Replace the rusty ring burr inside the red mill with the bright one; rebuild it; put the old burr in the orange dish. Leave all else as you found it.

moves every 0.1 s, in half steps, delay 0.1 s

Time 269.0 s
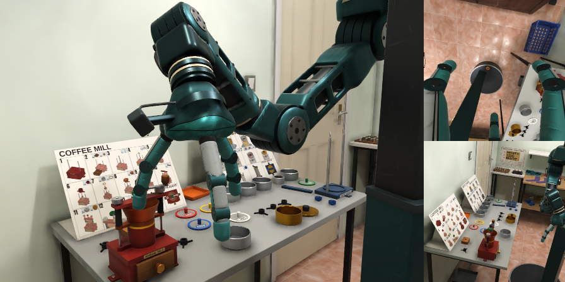C510 R494538358500600500465500594148t500416653i573542653m427542653e530520406

hold
R500494500
R500482500e500482500
R500464500e500464500
R500452500e500452500
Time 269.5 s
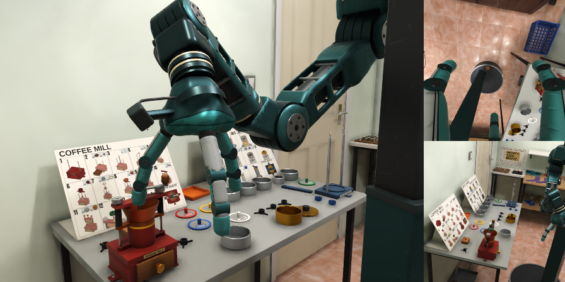C510 R494536358500600500465500594148t500416653i573542653m427542653e530519406

R501444501e499450499
R501448501e499452499
R500454500e500456500
R500460500e500458500
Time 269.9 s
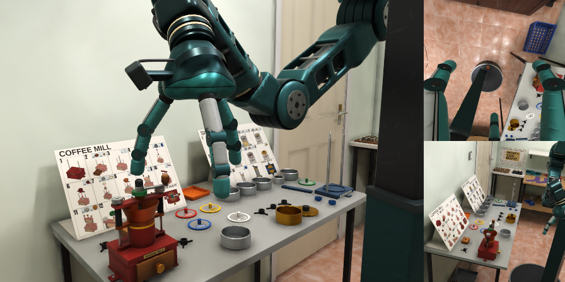C510 R494525358500600500465500594148t500416653i573542653m427542653e530509406

R500466500e501462501
R500480500e503474503
hold
hold
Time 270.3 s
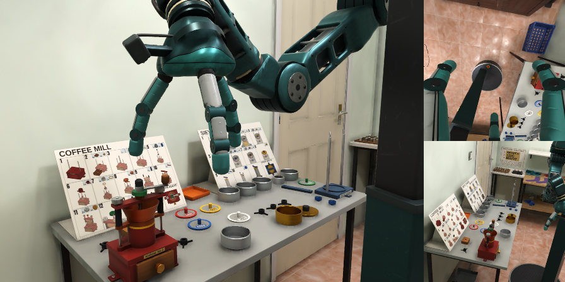C510 R494519358500600500465500594148t500416653i573542653m427542653e530501406

hold
hold
R491500511500506500500t500501500i499500500m501500500
R481504524500512500500t500507500i494497500m506497500
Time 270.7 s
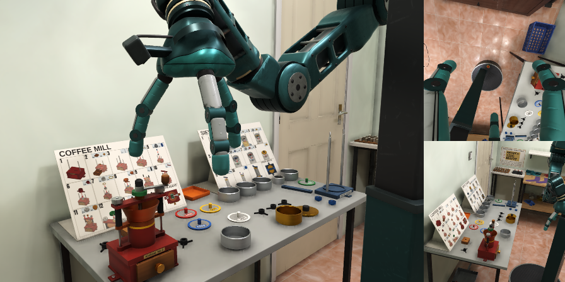C510 R494519358500600500465500594148t500416653i573542653m427542653e530501406

R466508540500522500500t500512500i490494500m510494500
R456510553500530500500t500511500i490494500m510494500
R449512565500534500500t500509500i491495500m509495500
R448514571500538500500t500506500i491495500m509495500
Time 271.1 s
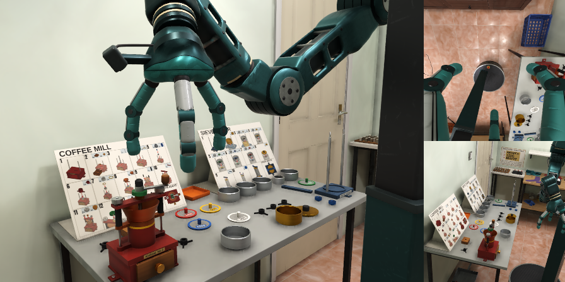C510 R488521365500600500479500598130t500427653i563537653m437537653e528503411

R450516572500538500500t500505500i491495500m509495500
R453514575500538500500t500505500i491495500m509495500
R455514578500538500500t500506500i491495500m509495500
R457514579501538501500t500508500i491495500m509495500
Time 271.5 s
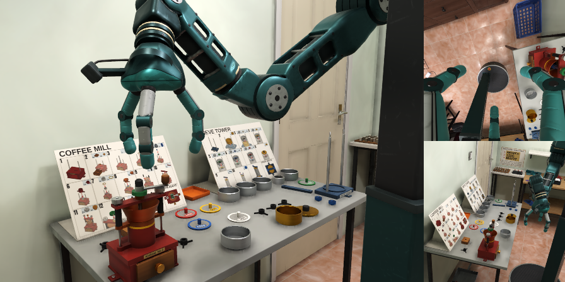C510 R476524382501600500510500600107t500435653i552530653m448530653e525506420

R460514579501538501500t500508500i490494500m510494500
R464516581501538501500t500508500i490494500m510494500
R467514581500538500500t500508500i490494500m510494500
R469514584500538500500t500508500i490494500m510494500
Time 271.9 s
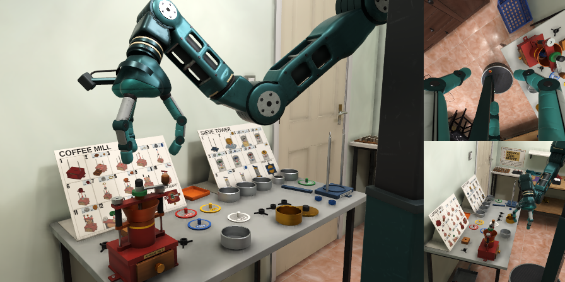C510 R468527399500600500536500593083t500444653i541524653m459524653e524510429

R472514584500540500500t500508500i489494500m511494500
R475516584501538501500t500511500i489494500m511494500
R479516586501538501500t500512500i489493500m511493500
R481514587501538501500t500512500i489494500m511494500
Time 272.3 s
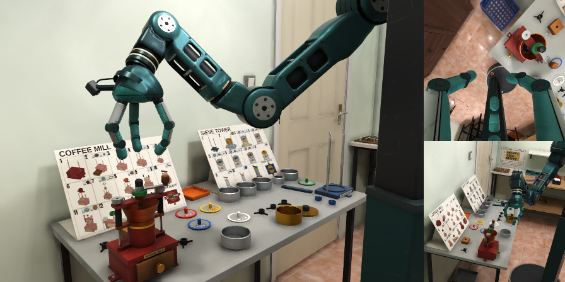C510 R462531416500600500561500580057t500456653i529517653m471517653e525513438

R485514589500538500500t500513499i494497499m506497499
R489514587500538500500t500513499i495497499m505497499
R492514587501538499500t500513500
R493514586503538500500t500508497i486492494m514492494
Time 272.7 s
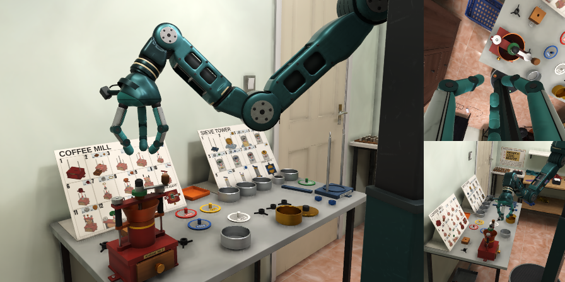C510 R460534435500600499580500560034t500472652i521512652m479512652e526515447

R496514581500536500500t500501500i499500500m501500500
R499512572500532500500t500502499i498499499m502499499
R500508555501524501500t500515495i487493493m513493493
R502506537501516501500t500500501i504502502m496502502
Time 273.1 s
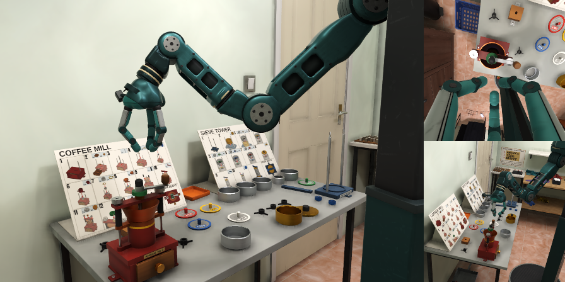C510 R459536449500600499591500540023t500476651i516509651m484509651e528517454

R501504518t500501500i499499500m501500500
R500502506501502499500t500493504i511506505m489506505
R500500500501500499500
Rt500498501
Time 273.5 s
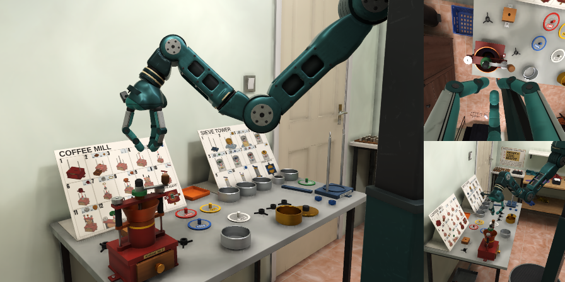C510 R459537454500600500594500534021t500479652i516509651m484509651e529518455

hold
hold
hold
B501500500
B508500499
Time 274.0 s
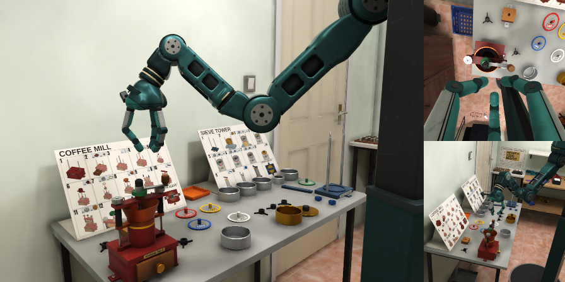C510 R459537454500600500594500534028t500478652i519511652m481511652e529518455

B521500497
B536500494
B549500492
B558499491
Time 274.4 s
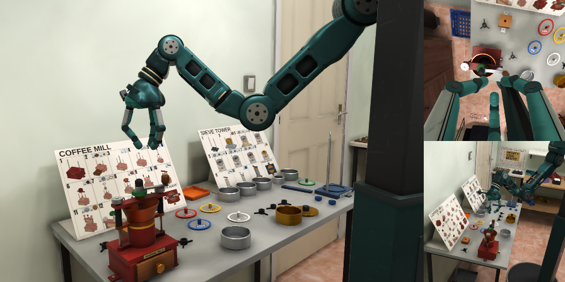C510 R456537464500600501594500533028t500478652i519511652m481511652e527518463

B562499490
B561499491
B556500493
B548500494
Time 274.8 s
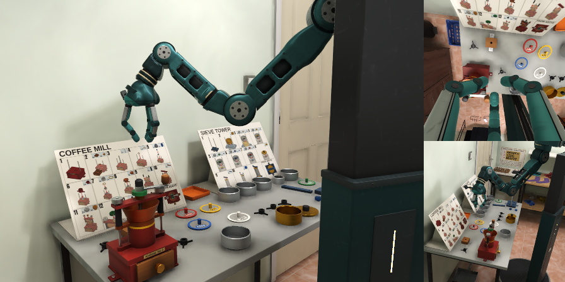C510 R448537494500600500595500530028t500478652i519511652m481511652e519518488

B536500495
B521500496
hold
hold
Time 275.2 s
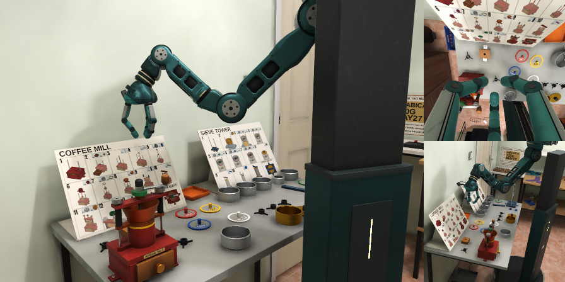C510 R444537508500600500596500529028t500478652i519511652m481511652e515518504

hold
hold
hold
hold
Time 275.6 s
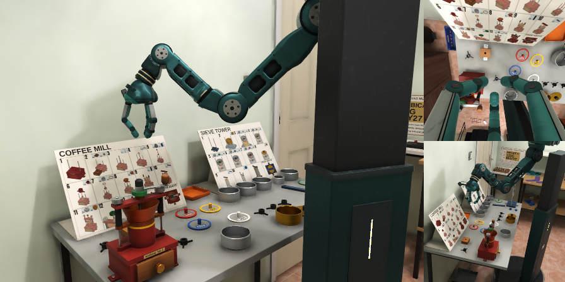C510 R445537505500600500596500529028t500478652i519511652m481511652e515518504

R499502490500496500500
R500502467500492500500
R500504439500488500500
R501508425500484500500
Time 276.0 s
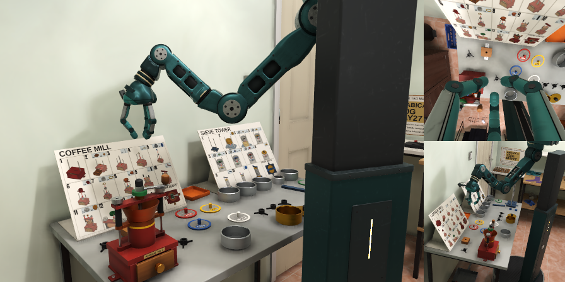C510 R445537504500600500595500532028t500478652i519511652m481511652e515518503

R502510412499480501500
R504510405497478500500
R510510400499478499500
R514510399500478500500
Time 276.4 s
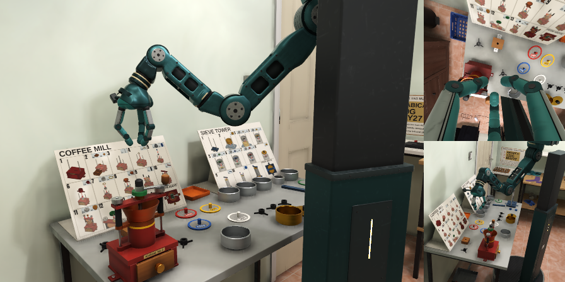C510 R445539484500600500589500546028t500478652i519511652m481511652e515519495

R521512397500478500500
R524510400499478501500
R524510412499478501500
R523508426500482500500
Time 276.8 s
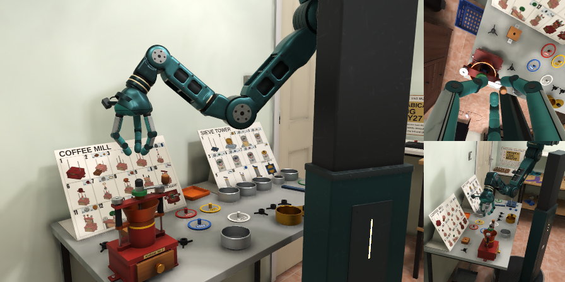C510 R449542463500600500581500559028t500478652i519511652m481511652e517520486

R517506445499486499500
R512504464499492499500
R506502483500496500500
R503500494
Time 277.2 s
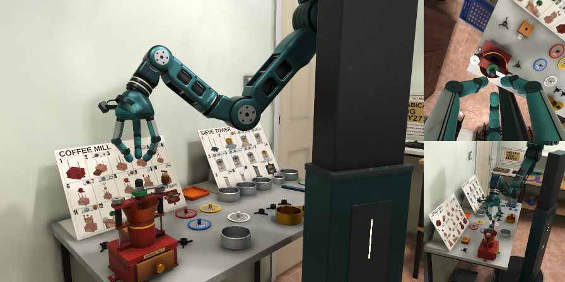C510 R452543452501600500575500566028t500478652i519511652m481511652e519520480

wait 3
R500500500
hold
hold
R500514500
R501530499
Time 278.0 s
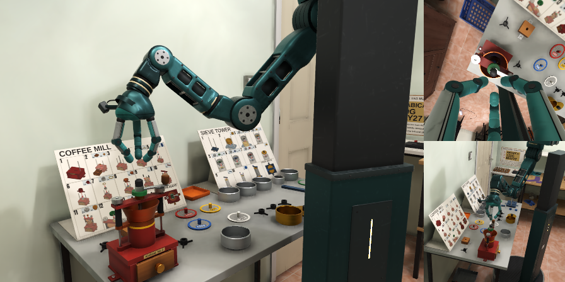C510 R452543452500600500575500566028t500478652i519511652m481511652e519520480

R501546499
R503550497
R501548499
R501540499499500501500
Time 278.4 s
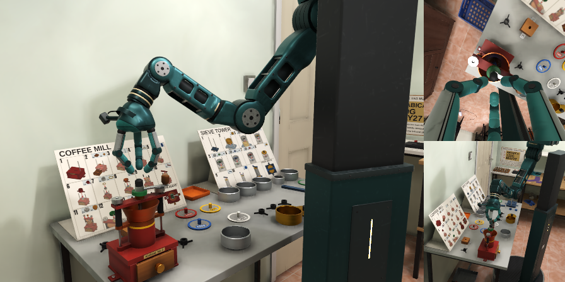C510 R453551452501600500575500566028t500478652i519511652m481511652e522523481

R500532500
R500526500
R500516500
hold
